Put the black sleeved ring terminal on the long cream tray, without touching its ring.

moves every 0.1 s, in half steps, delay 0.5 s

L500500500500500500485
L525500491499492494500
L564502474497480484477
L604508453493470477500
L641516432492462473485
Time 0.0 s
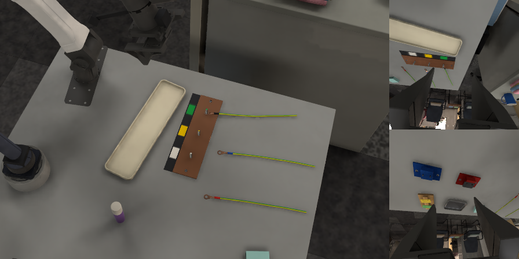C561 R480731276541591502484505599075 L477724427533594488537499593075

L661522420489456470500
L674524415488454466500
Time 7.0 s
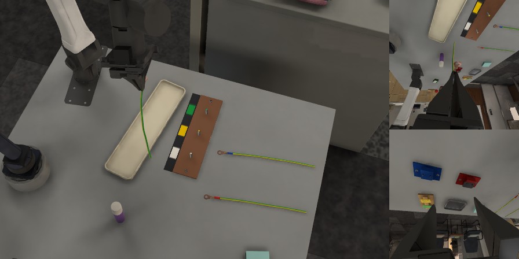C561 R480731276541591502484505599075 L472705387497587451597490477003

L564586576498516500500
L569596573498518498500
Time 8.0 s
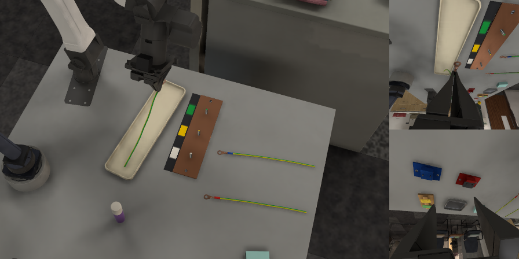C561 R480731276541591502484505599075 L482736408485589457592496461003

hold
hold
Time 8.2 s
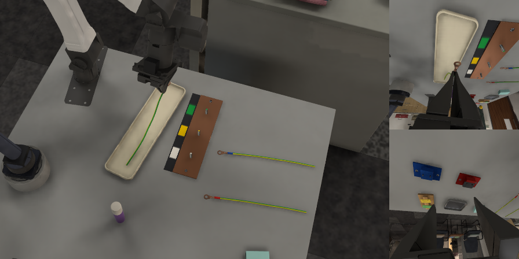C561 R480731276541591502484505599075 L484745412482589458591499459003

hold
hold
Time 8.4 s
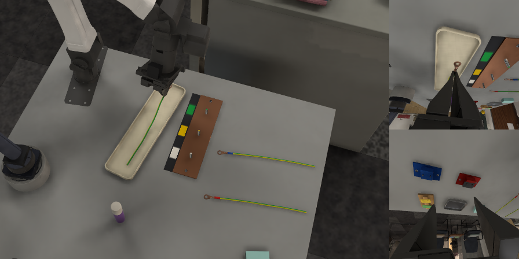C561 R480731276541591502484505599075 L483751414479589459591502458003

L496518499501500504500
L490526492498498509500
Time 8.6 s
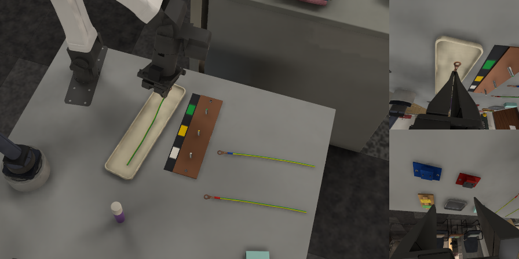C561 R480731276541591502484505599075 L484753414478589460590502457003

L488530490498498511500
L486530491
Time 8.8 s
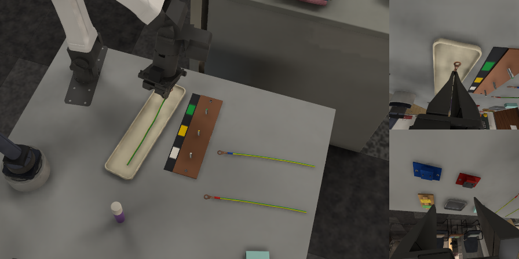C561 R480731276541591502484505599075 L484754414479589459590502456003

L488524492
L490518492499498506500
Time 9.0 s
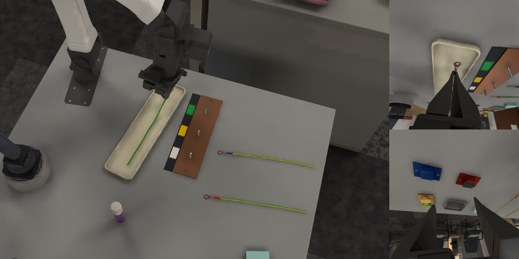C561 R480731276541591502484505599075 L484754414479589459590501456003

hold
hold
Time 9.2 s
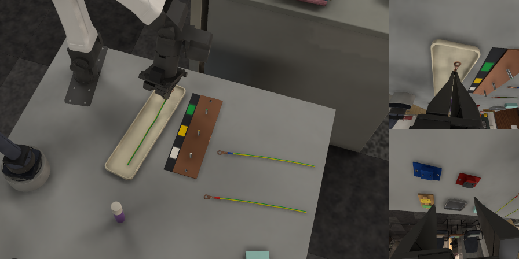C561 R480731276541591502484505599075 L484755414478589459590502456003

hold
L491508496499498504515
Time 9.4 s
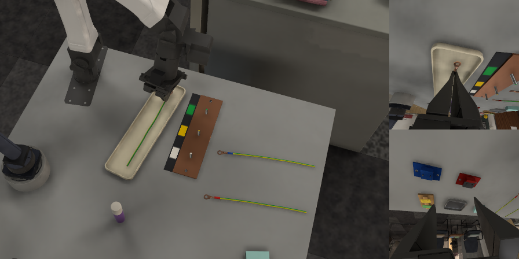C561 R480731276541591502484505599075 L483757414476588459590504456003

hold
hold
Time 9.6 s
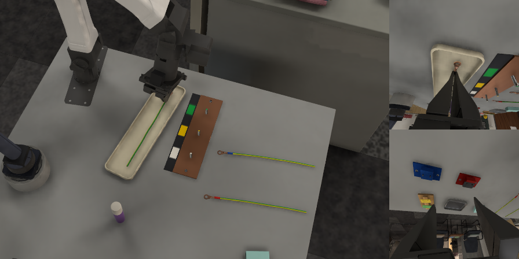C561 R480731276541591502484505599075 L483757414476588459590504456003

hold
L489502494
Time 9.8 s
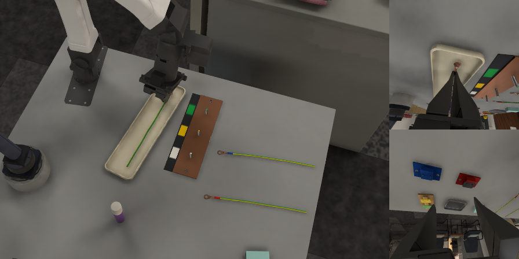C561 R480731276541591502484505599075 L483757414476588459590504456003

L476476495498500511500
L464444494499500515500
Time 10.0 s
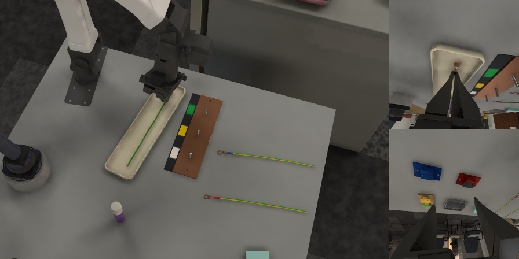C561 R480731276541591502484505599075 L483757414476588459590504457018

L466410493495502515500
L486384491492502508540
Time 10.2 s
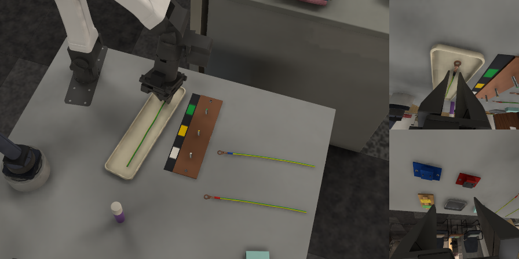C561 R480731276541591502484505599075 L483757414476588459590504457018

L508378488489500505540
L520390489487500505540
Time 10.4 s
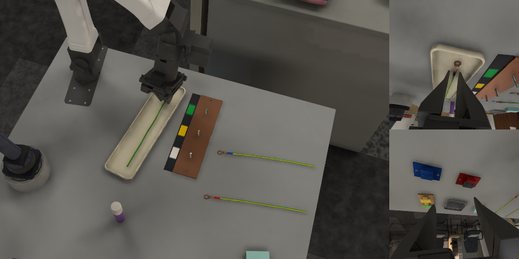C561 R480731276541591502484505599075 L483757414476588459590504457018

L523414493489500506535
L520438496491500506500
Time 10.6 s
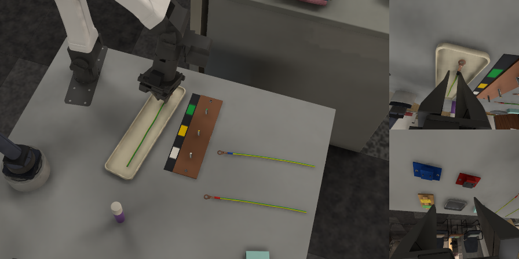C561 R480731276541591502484505599075 L480754414472587460590509456018

L510464498493500508500
hold
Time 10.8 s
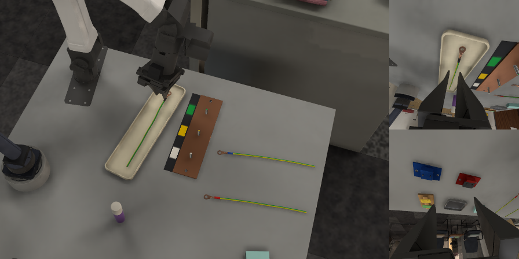C561 R480731276541591502484505599075 L482745413473587458590507456040

hold
hold
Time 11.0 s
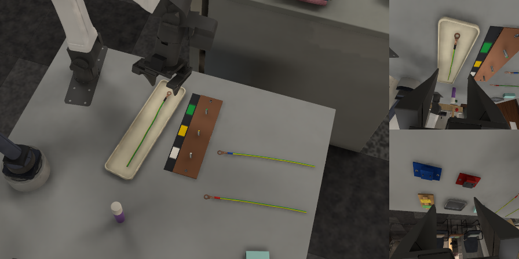C561 R480731276541591502484505599075 L484739412474586456590504456060

L502496498
hold
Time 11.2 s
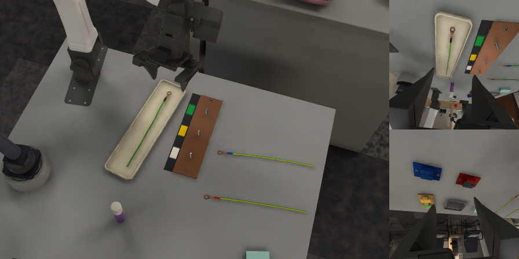C561 R480731276541591502484505599075 L487735412475585455590504457075

hold
hold
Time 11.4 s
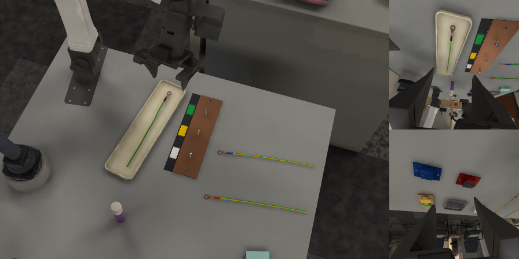C561 R480731276541591502484505599075 L486734412473585454590505456075

hold
hold
